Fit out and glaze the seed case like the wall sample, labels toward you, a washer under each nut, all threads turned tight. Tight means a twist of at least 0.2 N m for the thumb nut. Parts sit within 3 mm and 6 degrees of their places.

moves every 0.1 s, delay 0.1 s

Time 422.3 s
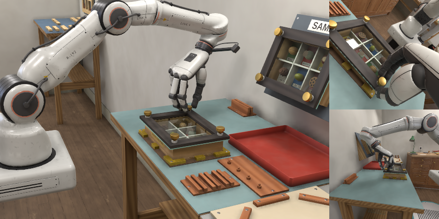C520 R524615592500600502430501429032t520541676i534593678m509594678r486559586l469557578e461534559

R498498499499447500500r500499506l501499503
R498498499499447499500l501500502
R498497499499447498500
R498497499499448499500r500500501
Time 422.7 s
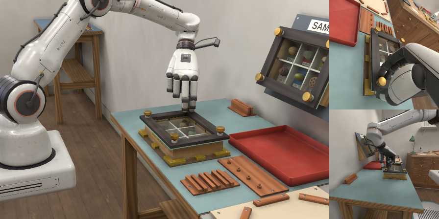C520 R524615592499600501501502400032t521540677i533593678m509593678r486557593l470555584e446521558

R498498499500449499500
R498498499500450499500
R497497498500452499500
R498497498500452499500
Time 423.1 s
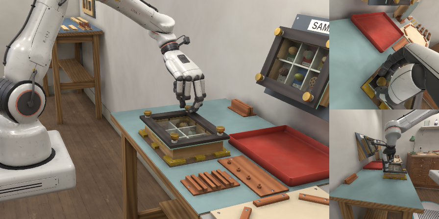C520 R523615592499600500570501429032t521540677i533593678m509593678r486557594l470556584e430508546

R499497498501455499500
R499498497501459499500
R499498497501468499500
R499498498501484499500
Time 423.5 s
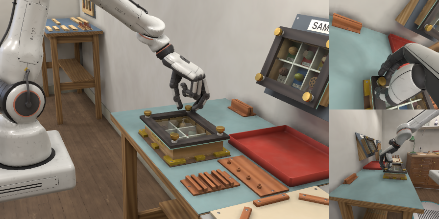C520 R523615592499600500599501490032t521540677i533593678m509593678r486557594l470556584e420501533

hold
R500498499
hold
hold
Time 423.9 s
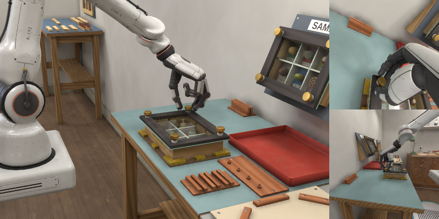C520 R523614592500600500600500504032t521540677i533593678m509593678r486557594l470556584e418501530

R500500499t500506500i500496500m500495500
R500501499500502500500i500490500m500490500
Ri500494500m500494500
R499500499500502500500t500505500i500499500m500495500
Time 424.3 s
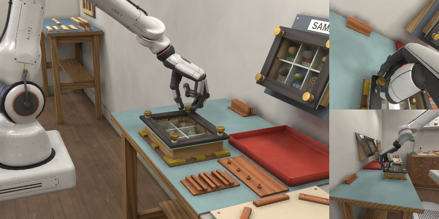C520 R523615592500600500600500502021t522545677i534588678m509587678r486557594l470556584e418501531

R498500499500505500500t500506498i499496499m500497499
R499499500500511500500t502520493i498488496m499490495r500500497l500500497
R499500500500525500500t504533487i497480494m499483492r500500496l501500496
R500500500500540500500t505537484i497479492m499481490r500500496
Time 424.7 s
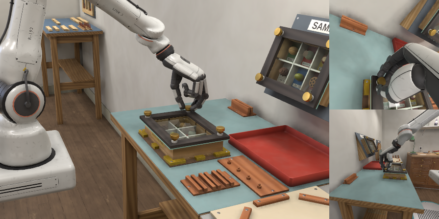C520 R523615592500600501599500488016t521549676i534586678m509586678r486557592l470556583e419501532

R500499500499547500500m499481491r500500496l501501496
R500499500499548500500t509535486i496482493r500500496
R500499500499548500500t512533487i496484494r500501496l501501497
R500499499499549501500t514531488i496485495m499482492r500501496l500501497
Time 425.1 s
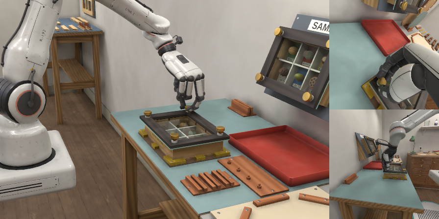C520 R524615592501600501569500427012t514550675i535583677m509585677r486557587l470557578e428506544

R500499498500550501500t516529489i496488495m499483492r500501496l500501497
R500499498500551501500t518526491i496490496m499484494r499501496l500501497
R500499498500550502500t519524492i497491496m500487494r499501496l500501497
R502499499501549502500t519522493m500491497r499501497
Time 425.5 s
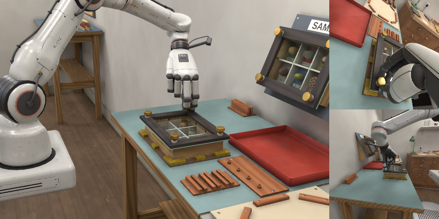C520 R523615592501600500499500400011t513551675i535585678m508582676r486558582l470558574e443519557

R503499499501532501500t518520493i497486495m500496498r500502498l500501498
R503499498500513501500t519517495i496486496
Rr500502499
R503499498501500500500i495483494
